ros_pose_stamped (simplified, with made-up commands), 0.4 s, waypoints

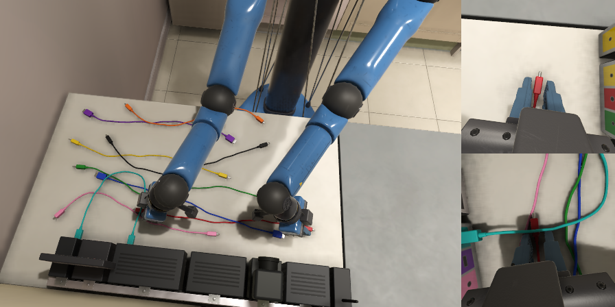R 665 -439 19, 2 -42 -91, -100 -3 0, 21. L 662 6 19, 7 54 -84, 99 -12 0, 21. Base. Camera 851 -213 888, -41 -2 -91, -11 99 3
right_pose: {position: {x: 0.6654, y: -0.4391, z: 0.0195}, orientation: {x: 0.701, y: -0.679, z: 0.157, w: 0.149}}
right_gripper: {position: 0.0208}
left_pose: {position: {x: 0.6618, y: 0.0063, z: 0.0187}, orientation: {x: -0.718, y: -0.635, z: -0.215, w: 0.188}}
left_gripper: {position: 0.0207}
base: {forward: 0.0000, left: 0.0000, turn_left: 0.000}

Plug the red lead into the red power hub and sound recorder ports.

right_pose: {position: {x: 0.6653, y: -0.4501, z: 0.0174}, orientation: {x: 0.701, y: -0.679, z: 0.157, w: 0.149}}
left_pose: {position: {x: 0.6619, y: 0.0063, z: 0.0187}, orientation: {x: -0.718, y: -0.635, z: -0.215, w: 0.188}}
